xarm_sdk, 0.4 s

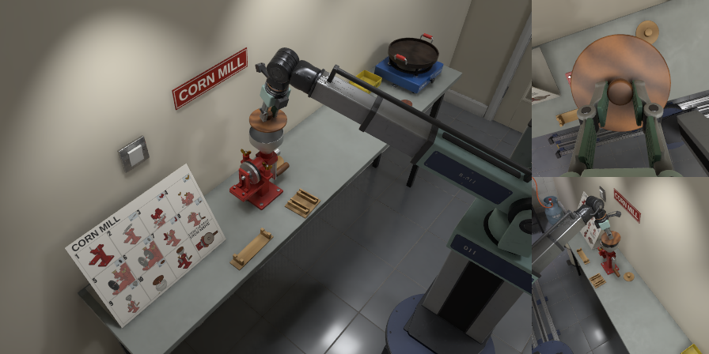R 214 -748 360, -9 -29 -95, -96 29 0, 26. Base. Camera 1062 -35 1275, -51 -44 -74, -65 76 0
arm.set_servo_cartesian([214.0, -748.3, 360.1, 179.8, -17.8, -106.7])
arm.set_gripper_position(232)
base.move(0.0, 0.0, 0.0)

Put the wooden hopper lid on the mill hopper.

arm.set_servo_cartesian([225.5, -746.3, 344.1, 180.0, -17.7, -106.8])
arm.set_gripper_position(2)
